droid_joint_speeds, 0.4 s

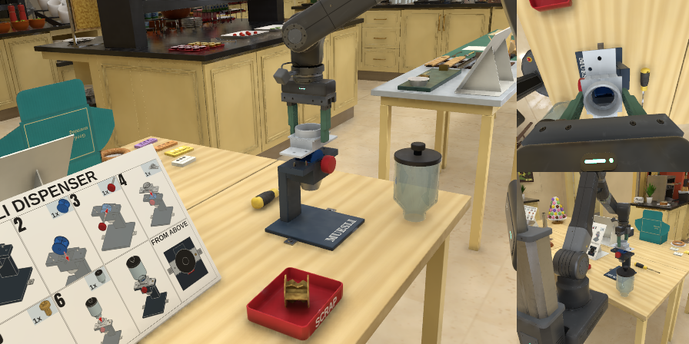R joints -3 39 81 0 60 -72, 584 -41 988, 0 0 -100, 96 -27 0, 67. Torso joints 489. Base. Camera 281 1008 1325, 35 -86 -36, -93 -36 -6

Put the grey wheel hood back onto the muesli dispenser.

[0.00, 0.02, 0.01, 0.00, -0.03, 0.00, 0.48, 0.000, 0.000, 0.000, 0.000]
